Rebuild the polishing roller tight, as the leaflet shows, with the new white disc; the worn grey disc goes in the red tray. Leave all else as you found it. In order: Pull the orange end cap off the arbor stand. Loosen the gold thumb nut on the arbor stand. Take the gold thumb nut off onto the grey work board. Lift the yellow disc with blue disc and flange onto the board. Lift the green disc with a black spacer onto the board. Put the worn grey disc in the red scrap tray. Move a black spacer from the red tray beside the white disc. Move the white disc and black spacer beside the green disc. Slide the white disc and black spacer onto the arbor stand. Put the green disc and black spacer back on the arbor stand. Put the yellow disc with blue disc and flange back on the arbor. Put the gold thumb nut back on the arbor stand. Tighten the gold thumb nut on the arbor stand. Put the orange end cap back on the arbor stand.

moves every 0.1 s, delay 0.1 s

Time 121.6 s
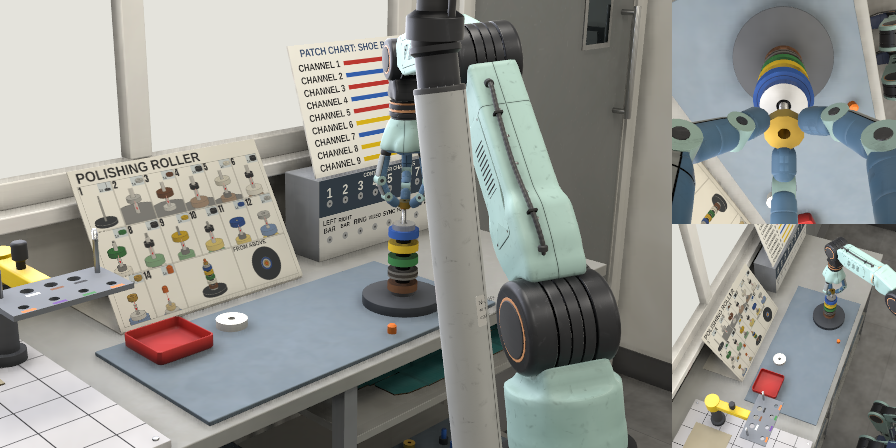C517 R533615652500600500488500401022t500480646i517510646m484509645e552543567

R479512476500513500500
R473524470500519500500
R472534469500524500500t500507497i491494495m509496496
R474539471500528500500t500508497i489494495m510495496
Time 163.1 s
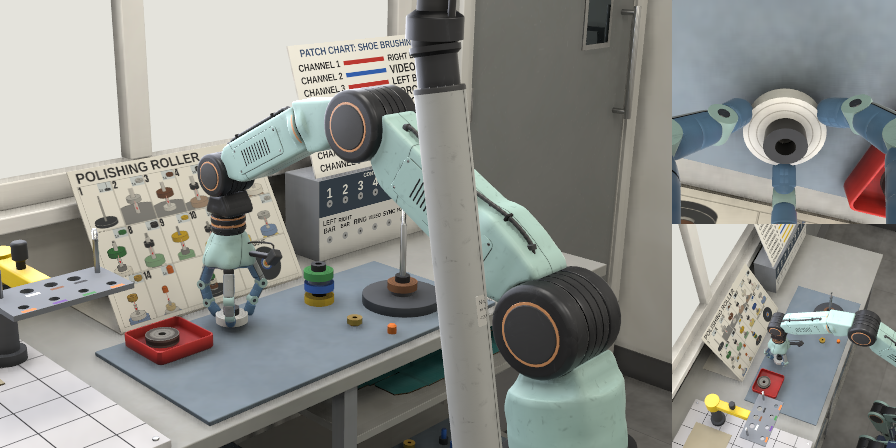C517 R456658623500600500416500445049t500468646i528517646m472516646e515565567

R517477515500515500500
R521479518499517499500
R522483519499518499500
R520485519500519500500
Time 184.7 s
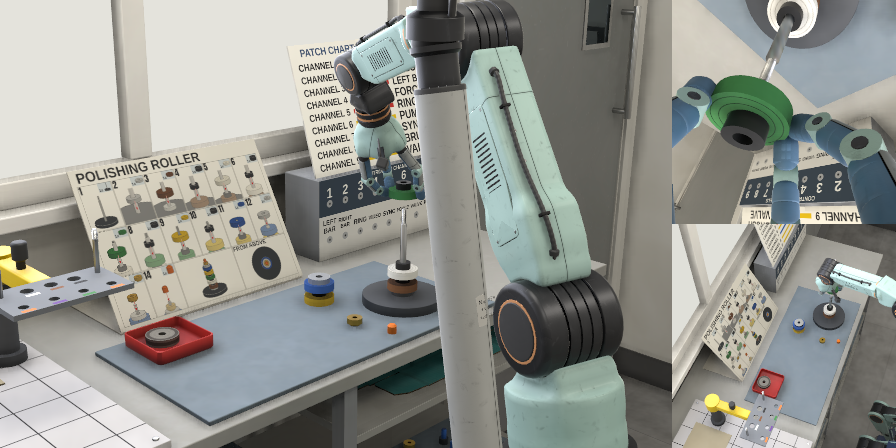C517 R526610654521591537413500549037t500442651i508506648m491507648e547535553

R501512500
R500509500
R500505500
hold
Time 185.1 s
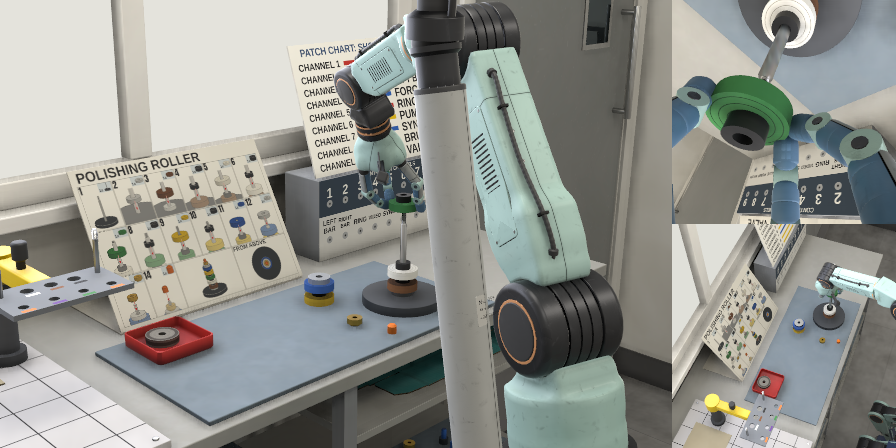C517 R526617655521591537413500549037t500442651i508506648m491507648e547536554

hold
R500506500
R500512500
R500514500
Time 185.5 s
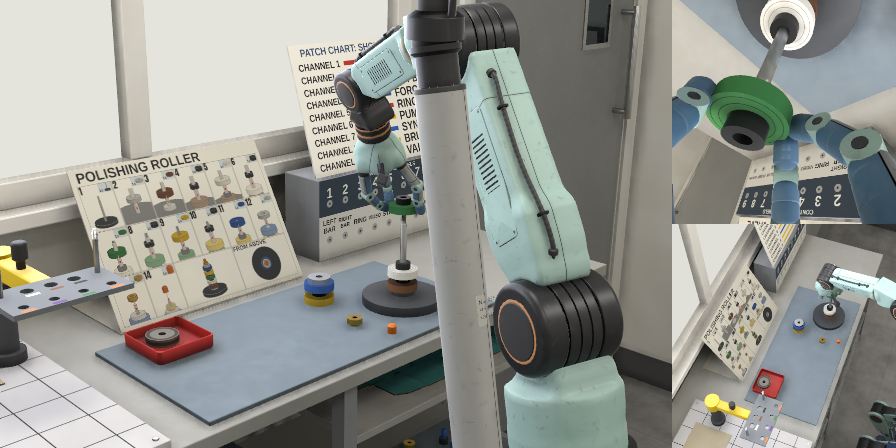C517 R526617655521591537413500549037t500442651i508506648m491507648e547536555

R499513500
R500513499
R500514499
R500514500
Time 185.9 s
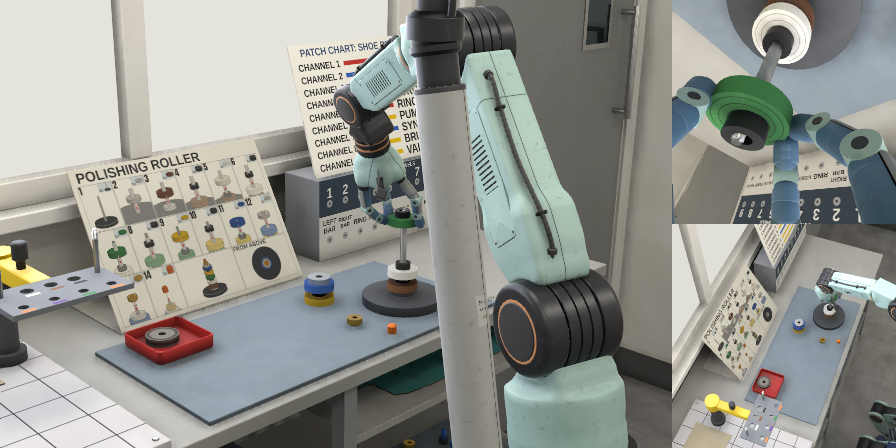C517 R526623654521591537413500549037t500442651i508506648m491507648e546537556

R500516500
R499521500
R499525500
R499524500
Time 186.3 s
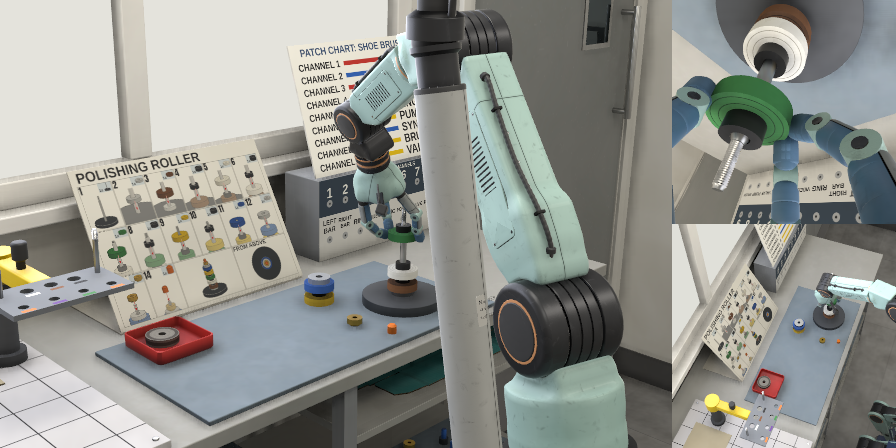C517 R526632654521591537413500549037t500442651i508506647m491506648e545539558

R499521500
R500515500
R500511500
R499506500
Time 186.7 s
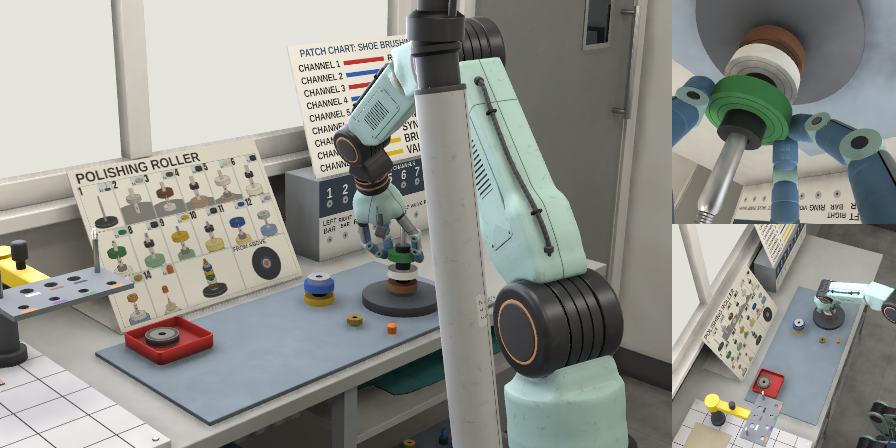C517 R526641654521591537413500549037t500441651i508506647m491506648e543541561

hold
hold
Rt500490498i503502500m498501500
Rt500489498m497502500
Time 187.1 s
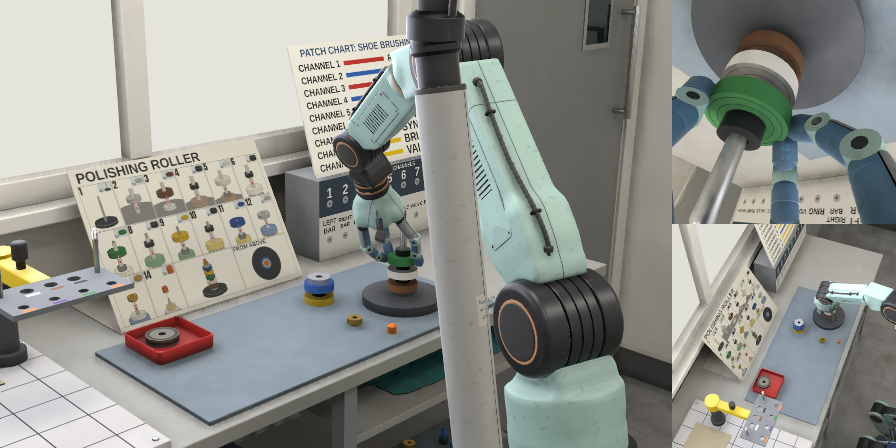C517 R526642654521590537413500549036t500441651i507506647m491506648e543542562

R500501500t500489498i503501500
Rt500489497i503501500m497502500
Rt500489497i504501500m498500500
Rm499500499
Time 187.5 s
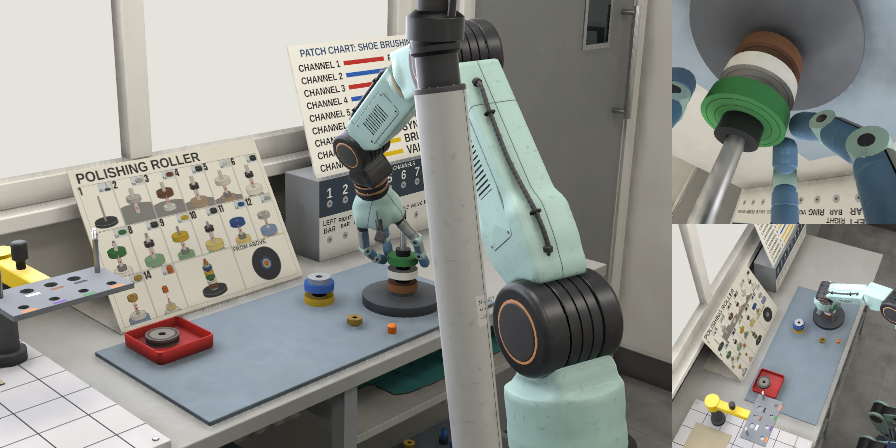C517 R526642654521591537413500549051t500427648i510507647m488508648e543542562

Rm499500499
Rt500496499i501500500
hold
Rt500497499
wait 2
R496497496t500527502i529517500m471517500
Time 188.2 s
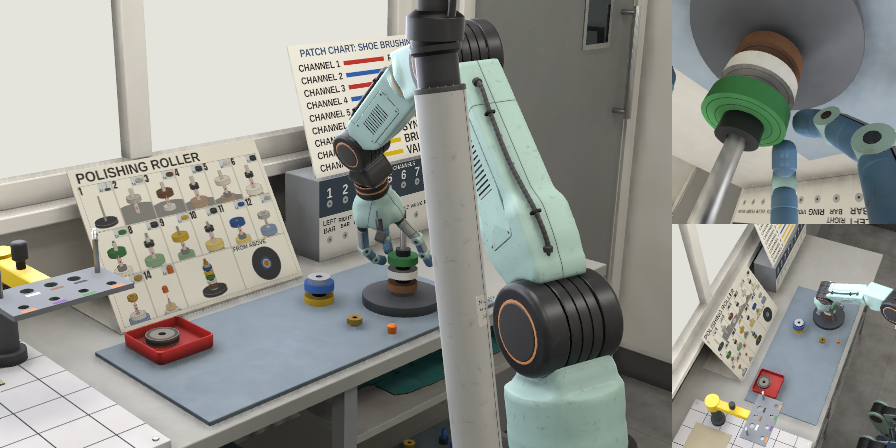C517 R526642654521591537413500549059t500418646i513508647m487508647e543542562

R492493491t500532502
R490490486t500529500
R488490483499500501500
R479492488495500503500t500509498i504502499
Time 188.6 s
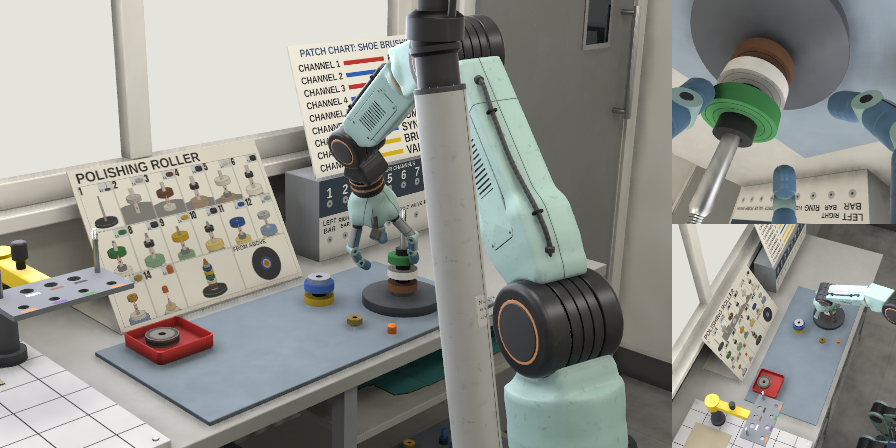C517 R524640652521591537413500549078t500441648i535521648m465521648e543540559

R471496496491500505500t500503500
R467499504487500507500t500501500m499500500
R464500508485500509500t500499500
R463503510484500510500t500499500
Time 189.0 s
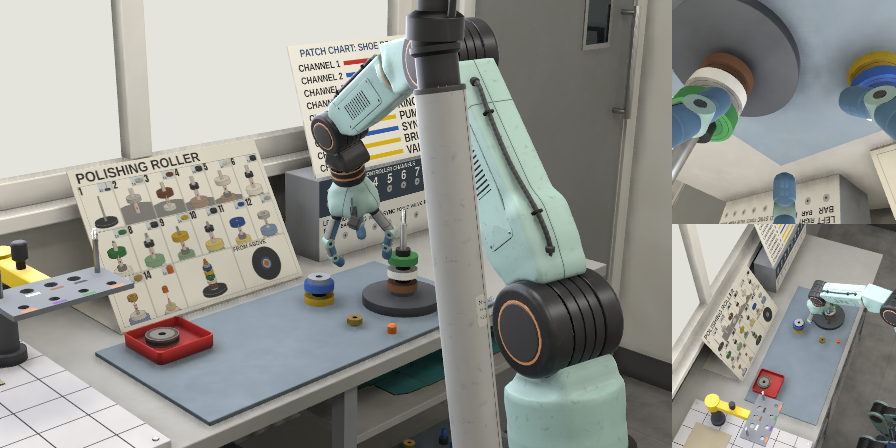C517 R512637648515596526413500549081t500452647i542524647m458525647e540542561

R463505510484500510500
R469508510487500508500
R477510507491500505500
R488508504495500503500
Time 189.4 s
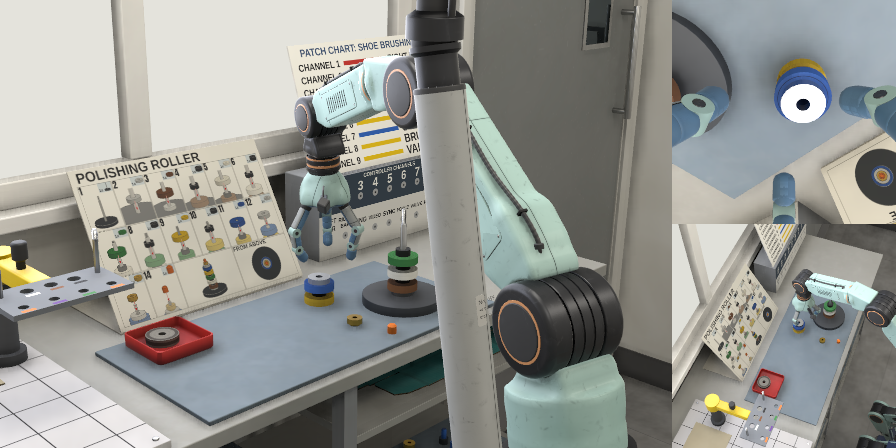C517 R497639650503600506413500549081t500451647i542524647m458524647e535555573

R496503501
R500500500
hold
R500503501t500505500i496497500m504498500
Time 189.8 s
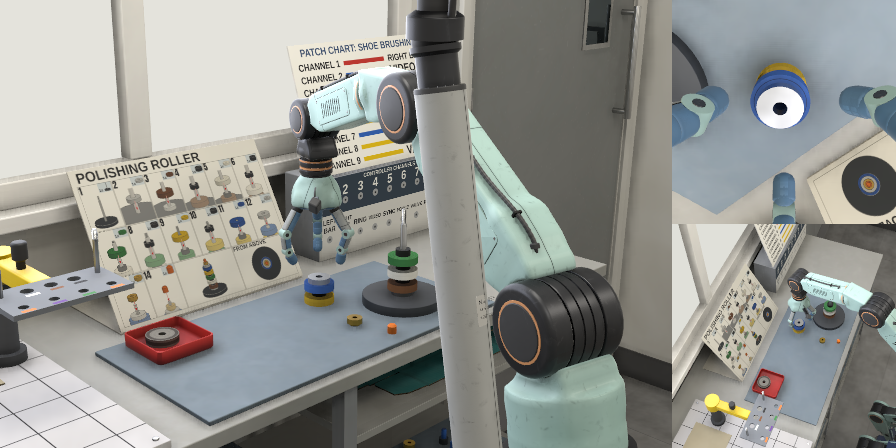C517 R493641651500600500413500549081t500451647i542524647m458524647e533560577

R501514501
R501526502t500505500i496497500m504498500
R501534503t500505500i496498500m504497500
R501535502t500505500i496498500m504497500
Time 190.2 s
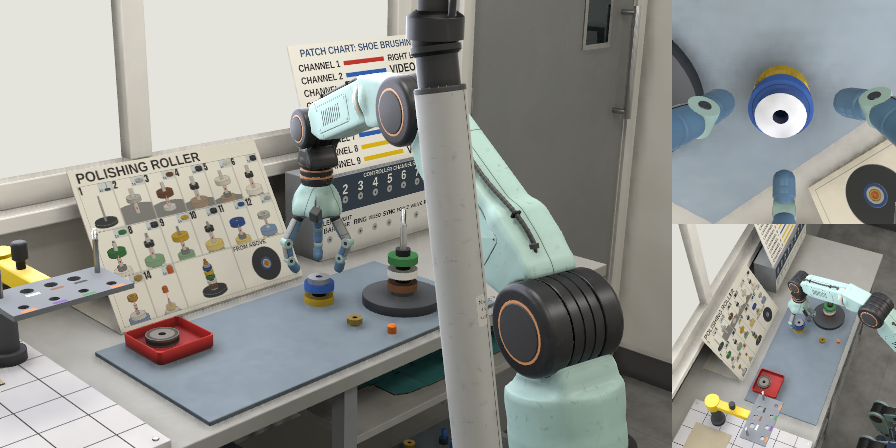C517 R493645652500600500413500549074t500455647i539522647m461523647e533562578

R501532501t500505500i496498500m504497500
R501525500t500505500i496498500m505498500
R500513500t500505500i496498500m505498500
Rt500505500i496498500m505498500
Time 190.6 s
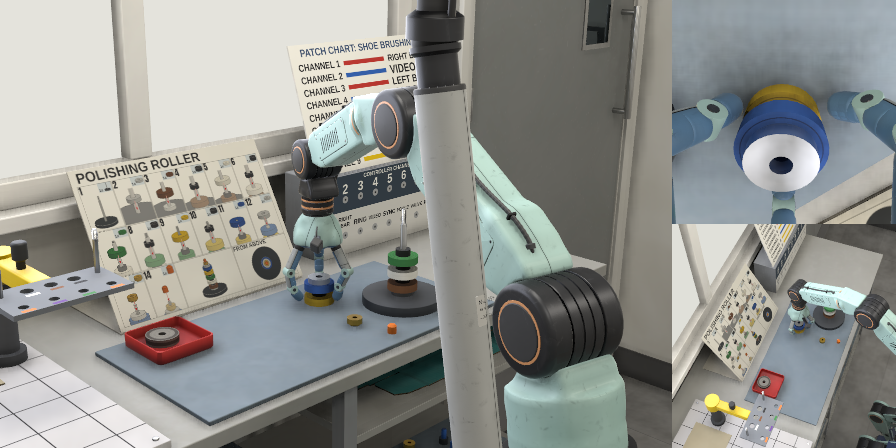C517 R493661653500600499413500549063t500462647i535520647m465520647e531567581

Rt500505500i496498500m505497500
R500500500t500499500i496497500m505497500
Rt500498500i496497500m505497500
Ri496498500m500499500
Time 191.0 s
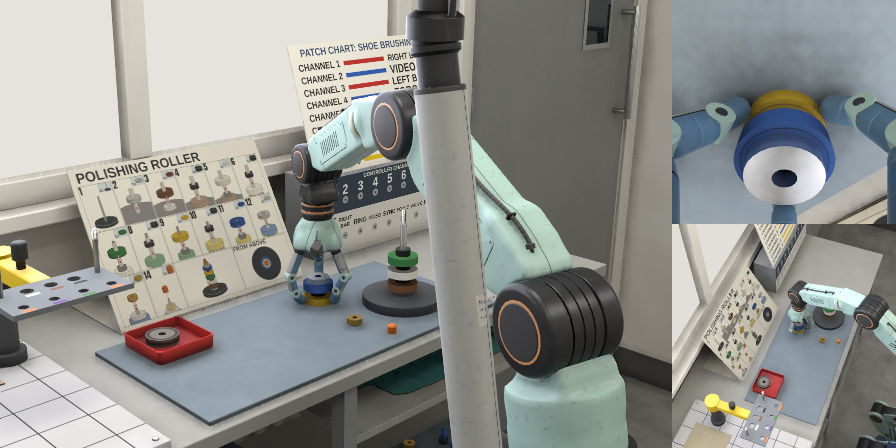C517 R493662653500600500413500549053t500466647i530517647m470517647e531567581

Rt500504499i496498499m504498499
Rt500510497i490495496m510494496
Rt500515496i484492494m517491493
Rt500514496i483491493m518490493
R500499500
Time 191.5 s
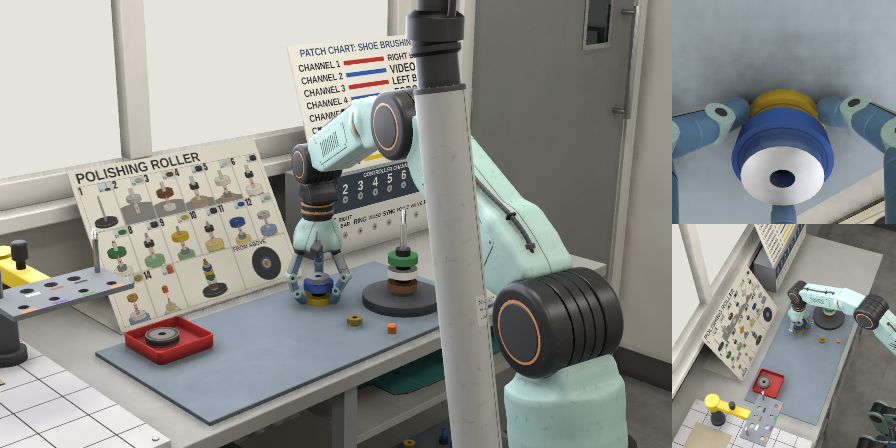C517 R493662653500600500413500549049t500467646i528516646m472516646e531567581

R500495500
R500489500i484491494
R501479501
R503470504
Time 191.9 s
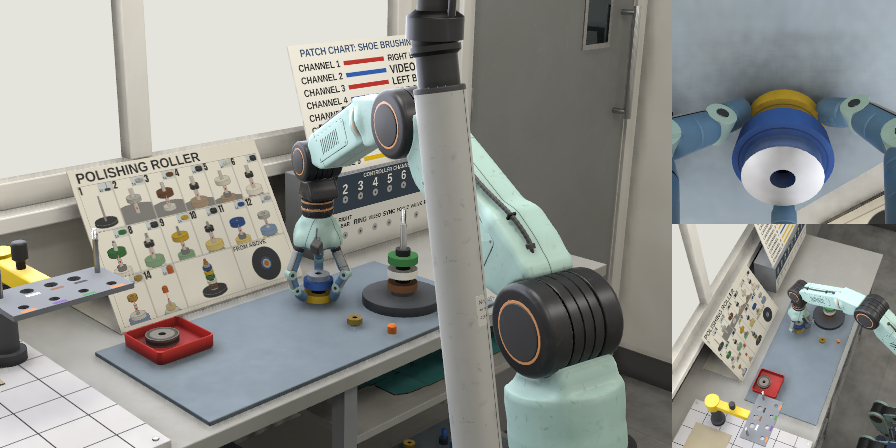C517 R493660653500600500413500549048t500467646i528516646m472516646e531566580

R507463507
R511460510
R516458513
R520461515
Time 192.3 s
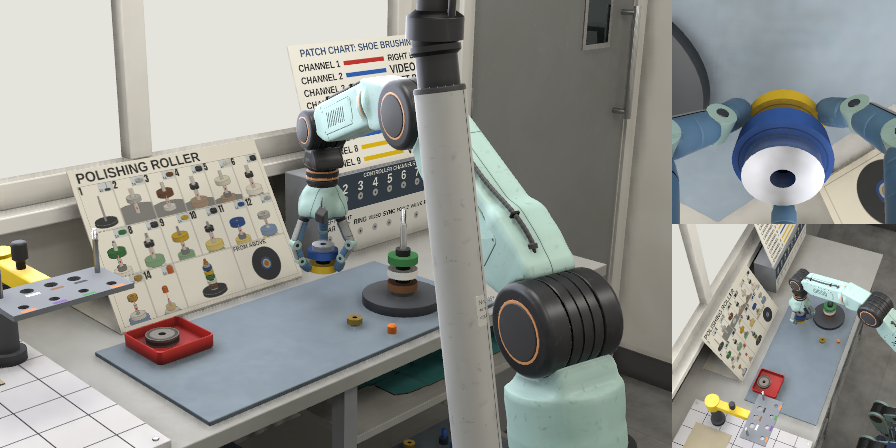C517 R496644655500600500413500549048t500467646i528516646m472516646e534562579

R524464515
R528465513
R530468509
R532469506
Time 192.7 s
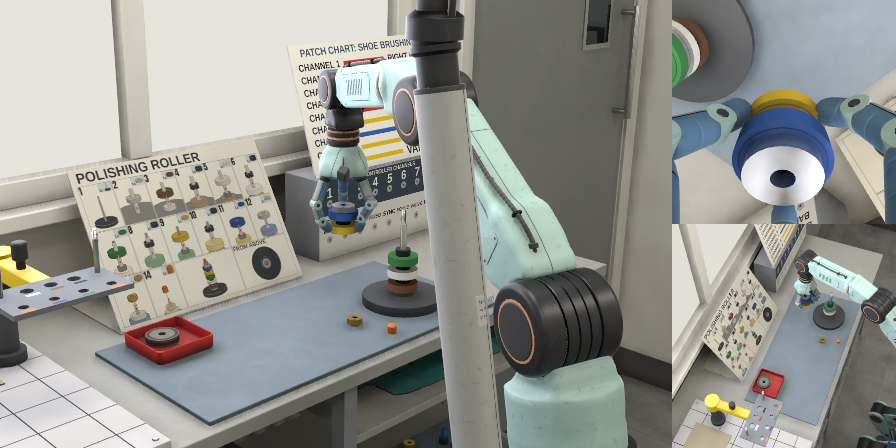C517 R505630661500600500413500549048t500467646i528516646m472516646e539561581

R535469501
R535471497
R533475492
R530480489
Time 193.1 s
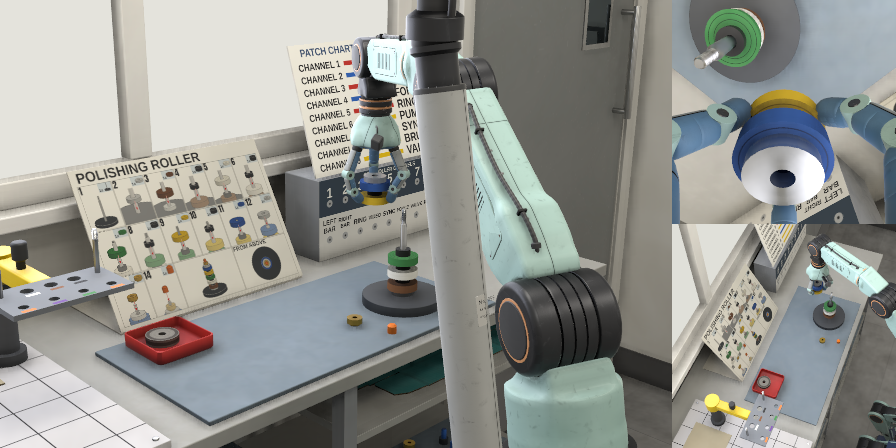C517 R519616663500600500413500549048t500467646i528516646m472516646e546556579

R523487490
R515495492
R507499495
hold
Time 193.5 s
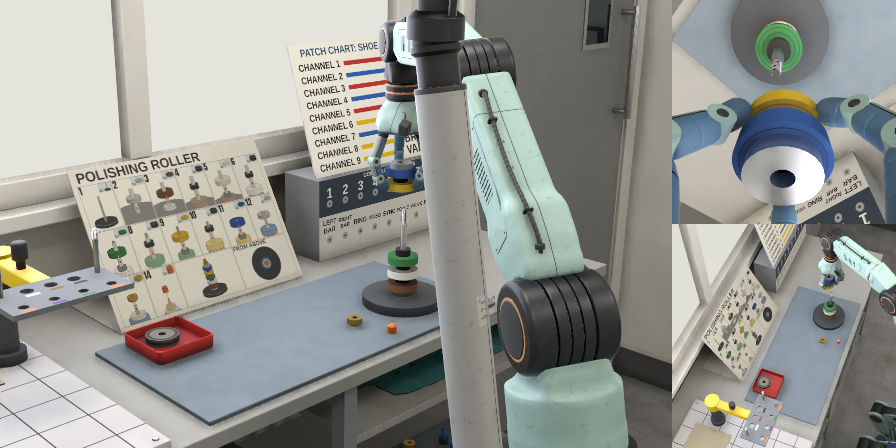C517 R532609659500600500413500549048t500467646i528516646m472516646e551549574

hold
hold
R501506493
R501512486
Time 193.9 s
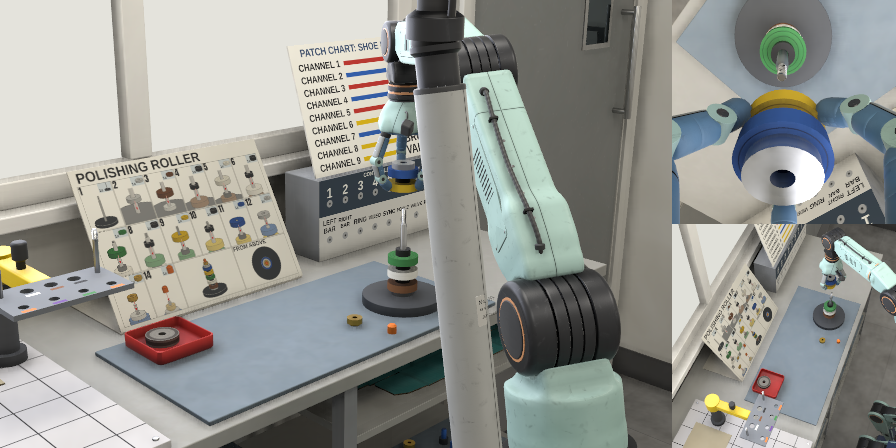C517 R532609658500600500413500549048t500467646i528516646m472516646e551548573

R500513484
R500513487
R500512493
R500511498
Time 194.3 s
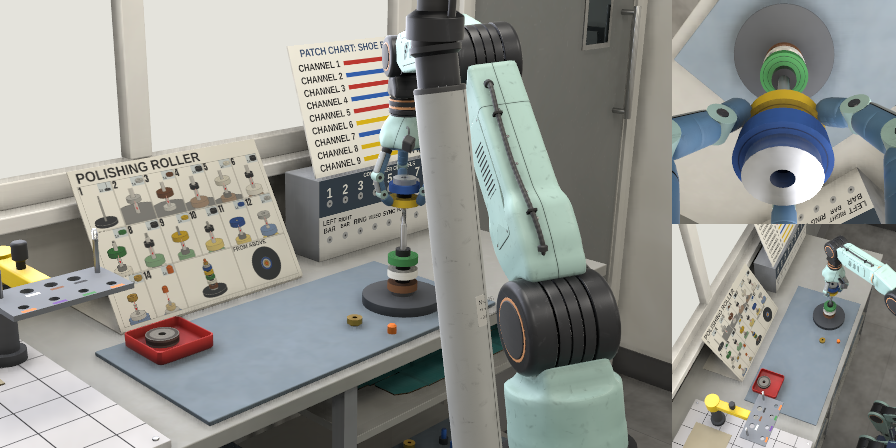C517 R532615652500600500413500549048t500467646i528516646m472516646e552543568

R500511500
R500513500
R500514500
R500515500
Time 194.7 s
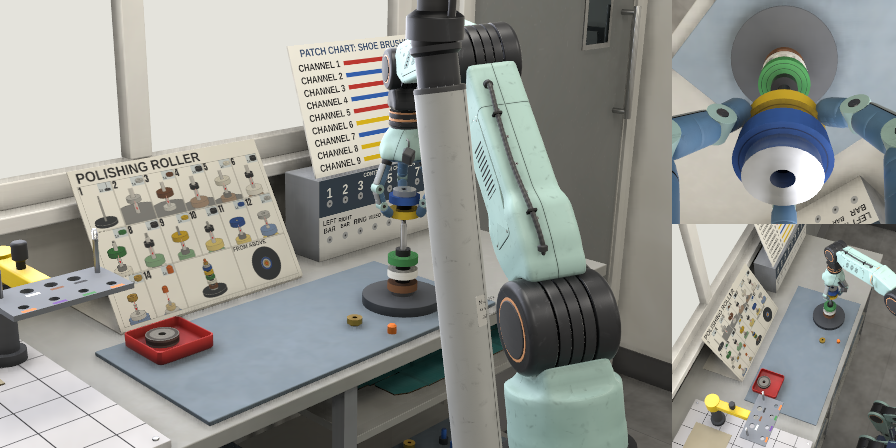C517 R532620652500600500413500549048t500467646i528516646m472516646e551543568

R500515500
R500515500i483492494m518491493
R499514500
R499514500
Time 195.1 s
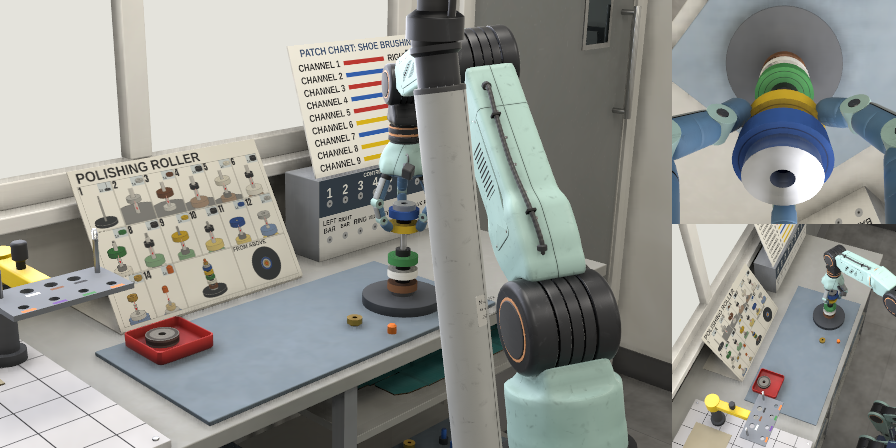C517 R532627652500600500413500549048t500467646i528516646m472516646e551544569

R500514500
R500515500
R500514500
R500511500
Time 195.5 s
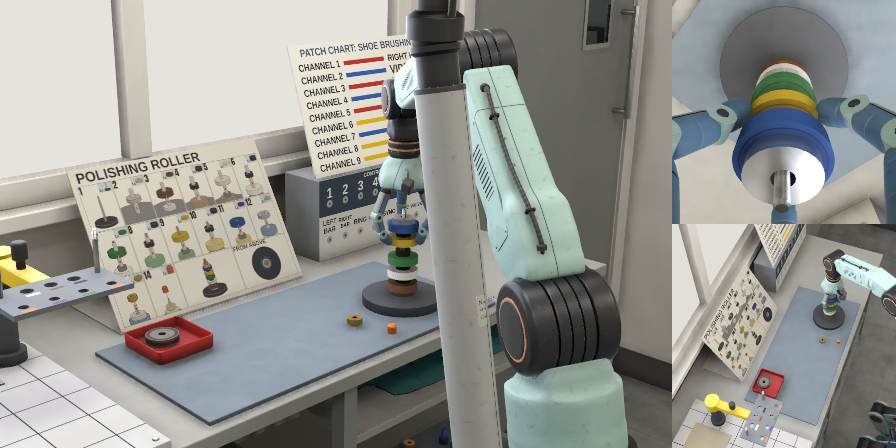C517 R532633652500600500413500549048t500468646i528516646m472516646e550546570

R500506500
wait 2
Rt500506498i491496497m509495497
Rt500499500i499500500m501500500
R500500501t500498500i502501500m498501500
Rt500496500i503502500m497502500
Rt500491500i508505500m491505500
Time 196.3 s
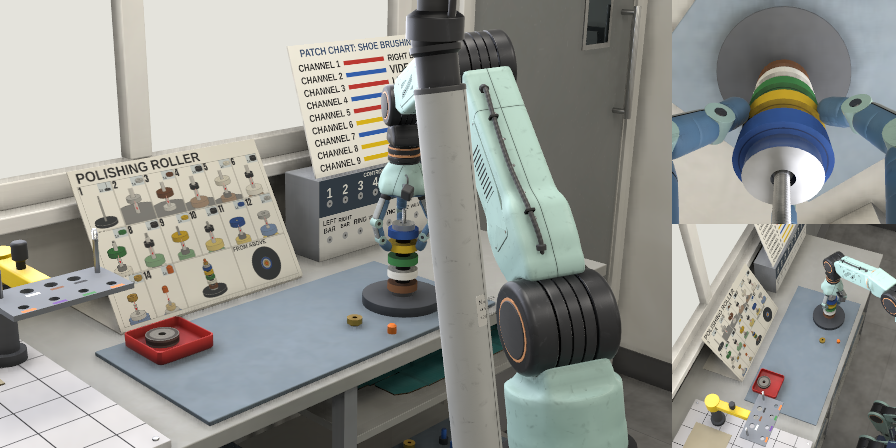C517 R532635652500600500413500549051t500466646i529517646m471517646e550546571

Rt500491500i508505500
Rt500494500i506503500m494503500
Rt500498500
hold
